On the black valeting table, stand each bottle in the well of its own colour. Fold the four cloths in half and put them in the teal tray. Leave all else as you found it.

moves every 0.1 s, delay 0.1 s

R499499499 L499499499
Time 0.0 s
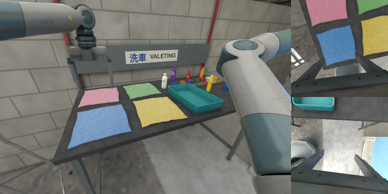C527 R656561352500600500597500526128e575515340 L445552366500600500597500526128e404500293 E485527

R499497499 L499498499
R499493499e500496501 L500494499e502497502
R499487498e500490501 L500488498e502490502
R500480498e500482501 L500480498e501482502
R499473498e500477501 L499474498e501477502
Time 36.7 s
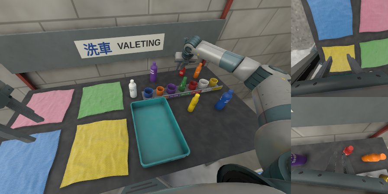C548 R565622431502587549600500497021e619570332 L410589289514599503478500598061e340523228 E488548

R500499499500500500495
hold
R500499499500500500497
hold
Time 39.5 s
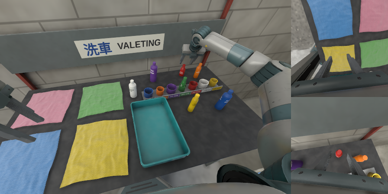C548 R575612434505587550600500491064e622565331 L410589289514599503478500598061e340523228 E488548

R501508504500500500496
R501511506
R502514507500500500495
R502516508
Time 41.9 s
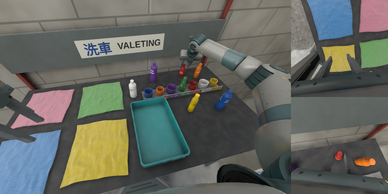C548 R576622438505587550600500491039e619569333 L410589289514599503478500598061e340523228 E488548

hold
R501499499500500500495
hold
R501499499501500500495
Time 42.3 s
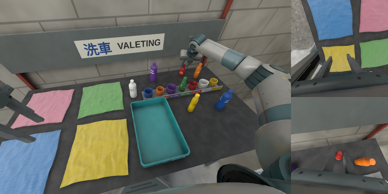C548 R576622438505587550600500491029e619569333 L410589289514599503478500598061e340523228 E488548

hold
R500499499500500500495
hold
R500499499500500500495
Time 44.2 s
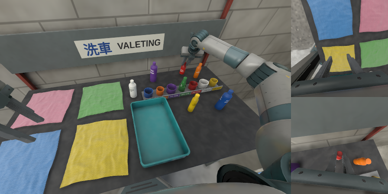C548 R576617437504586550600500491021e619567333 L410589289514599503478500598061e340523228 E488548

R504457481
R507463468
R511472456
R514484449
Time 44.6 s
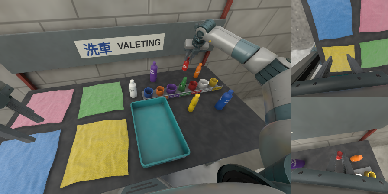C548 R577605432504586550600500491021e623562331 L410589289514599503478500598061e340523228 E488548

R515492445
R515497444
R514499443
R513501446
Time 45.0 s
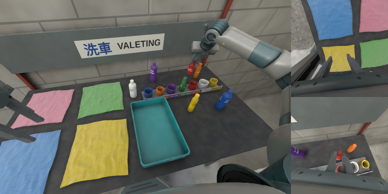C548 R582600414504586551600500491021e635560321 L410589289514599503478500598061e340523228 E488548

R512503450
R510508461
R507515474
R503518486
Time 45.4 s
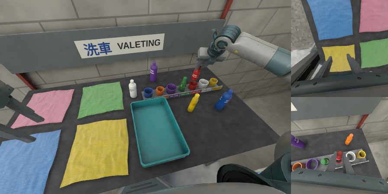C548 R586602399504586551600500491021e644559311 L410589290514599503478500598061e340523228 E488548

R501518493
R501513497
hold
hold
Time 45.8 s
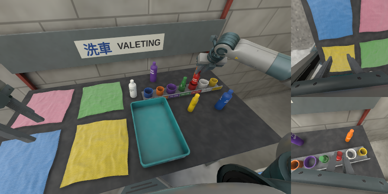C548 R586608397504587550600500491021e646561307 L410589290514599503478500598061e340523228 E488548

hold
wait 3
R500501500
R500502500
R500504501
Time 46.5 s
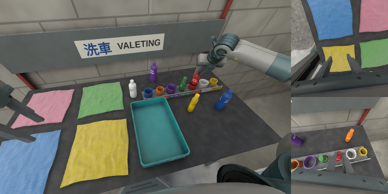C548 R586608397504586550600500491021e646561307 L410589290514599503478500598061e340523228 E488548

R500505501
R500506500
R500506500
R500506499
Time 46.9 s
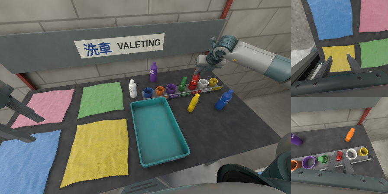C548 R586610398504587550600500491021e646562308 L410589290514599503478500598061e340523228 E488548

R500506499
R500506499
R500506499
R500506499
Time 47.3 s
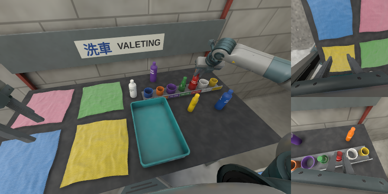C548 R586613398504586550600500491021e646562307 L410589290514599503478500598061e340523228 E488548

R500506499
R500506499
R500506499
R500506499
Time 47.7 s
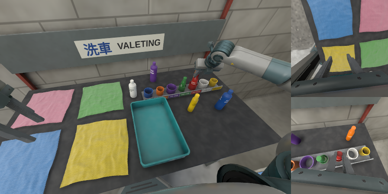C548 R586615398504587550600500491021e646563307 L410589290514599503478500598061e340523228 E488548

R500506499
R500506499
R500506499
R500506499
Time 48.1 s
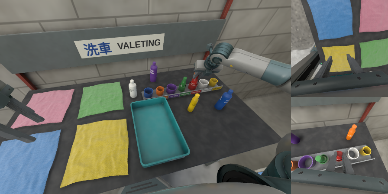C548 R586617398504587550600500491021e646564307 L410589290514599503478500598061e340523228 E488548

R500506499
R500506499
R500506499
R500506499
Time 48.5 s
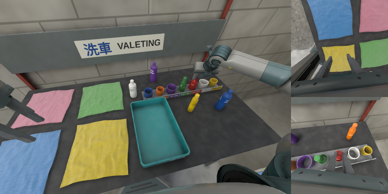C548 R586620398504586550600500491021e646565307 L410589290514599503478500598061e340523228 E488548

R500505499
R500506499
R500499499
hold
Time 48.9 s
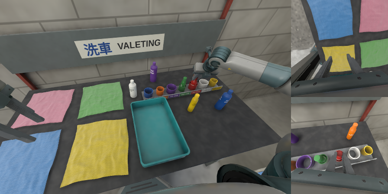C548 R586621398504586551600500491021e647565307 L410589290514599503478500598061e340523229 E488548

hold
hold
hold
hold
R501499499500500500535
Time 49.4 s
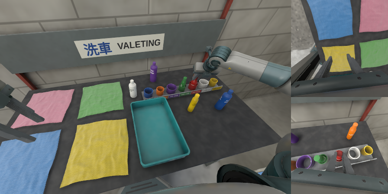C548 R586620398504586550600500491021e646565307 L410589290514599503478500598061e340523228 E488548

hold
R500499499
hold
R500497499
R500494498
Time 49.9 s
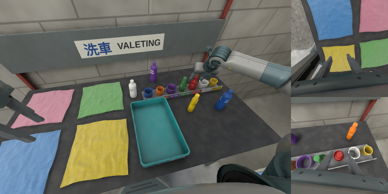C548 R586620398504586550600500491056e646565307 L410589290514599503478500598061e340523228 E488548

R500488498
R500481498
R500472498
R500464498
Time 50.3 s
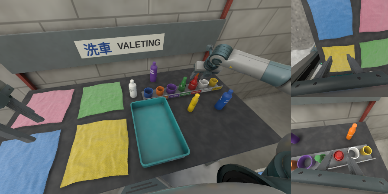C548 R586618397504586550600500491056e647564307 L410589290514599503478500598061e340523228 E488548

R504463505
R511468518500501500500
R518479532500502500500
R523490542500503500500
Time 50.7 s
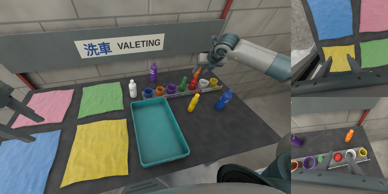C548 R587607399504586550600501491056e646561308 L410589290514599503478500598061e340523228 E488548

R525497546500503499500
R525500546500503499500
R524501544501503499500
R521502539501503500500
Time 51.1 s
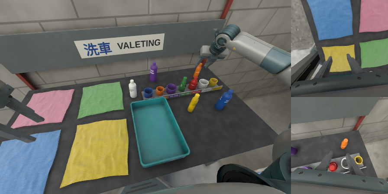C548 R595605413506587549599500488056e642561314 L410589290514599503478500598061e340523228 E488548

R518503533501503500500
R515506527
R510509521
R507513516
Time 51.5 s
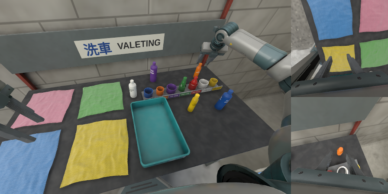C548 R601606425507587549599500485056e637562319 L410589290514599503478500598061e340523228 E488548

R505516513
R503519511
R502518509
R501515506
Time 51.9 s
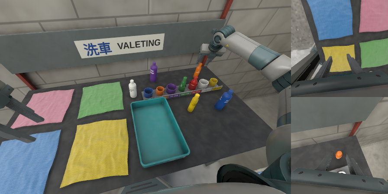C548 R603611430508587549599500484056e634564321 L410589289514599503478500598061e340523228 E488548

R501510504
hold
R500502500
hold
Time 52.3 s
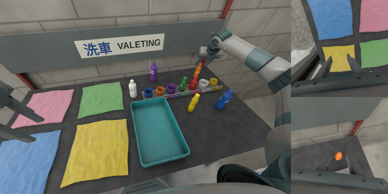C548 R603616432508587549599500484056e633566322 L410589289514599503478500598061e340523228 E488548

hold
hold
R500499499500500500495
hold
R500499499500500500495
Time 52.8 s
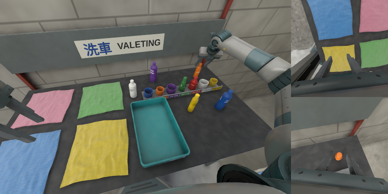C548 R603616433508587549599500484056e633566322 L410589289514599503478500598061e340523228 E488548

R500499499500500500495
hold
hold
R500498499500500500495
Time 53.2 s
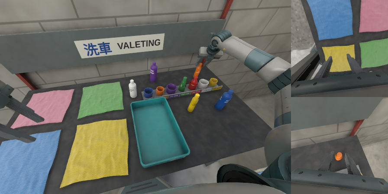C548 R603616433508587549599500484046e633566322 L410589289514599503478500598061e340523228 E488548

hold
R500498499500500500495
hold
R500499499500500500495
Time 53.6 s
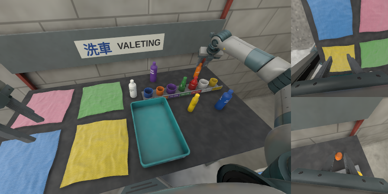C548 R603616433508587549599500484036e633566322 L410589289514599503478500598061e340523228 E488548

hold
R500499499500500500495
hold
R500499499501500500495
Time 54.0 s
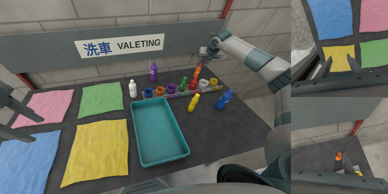C548 R603616433508587549599500484026e633566322 L410589289514599503478500598061e340523228 E488548

hold
R500499499500500500495
hold
R500499499500500500495
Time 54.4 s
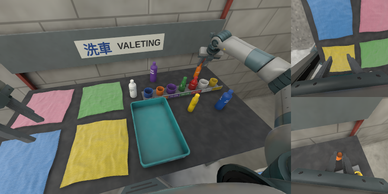C548 R603616433508586550599500484021e633566322 L410589289514599503478500598061e340523228 E488548

R499499499500500500504
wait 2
R500499499
hold
R500496499
R500492498
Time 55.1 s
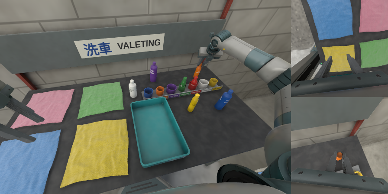C548 R603616433508587549599500484021e633566322 L410589289514599503478500598061e340523228 E488548

R499485498
R499479498
R498472498
R497466497
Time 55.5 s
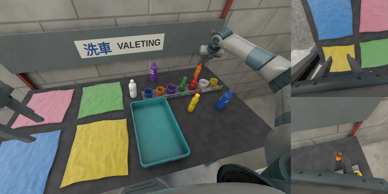C548 R603614432508587549599500484021e633565322 L410589289514599503478500598061e340523228 E488548

R489463494
R479462491
R466469486500499500500
R457477483500498500500
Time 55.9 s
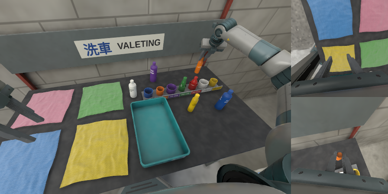C548 R601603431508587549599500484021e632561323 L410589289514599503478500598061e340523228 E488548

R452486480500497500500
R449491480500496500500
R448494479500496500500
R447495479
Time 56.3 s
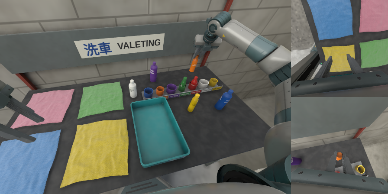C548 R586596426507587550599500487021e630559325 L410589289514599503478500598061e340523228 E488548

R447495479500497500500
R447495479500497500500
R448495479500497500500
R448496479500497500500
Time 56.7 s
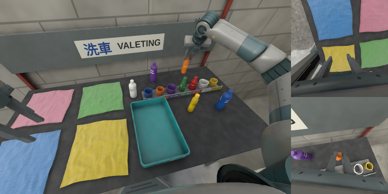C548 R569595419505586550600500490021e625559329 L410589289514599503478500598061e340523228 E488548

R448496478500497500500
R448496476500496500500
R451496472500496500500
R454497468500495501500
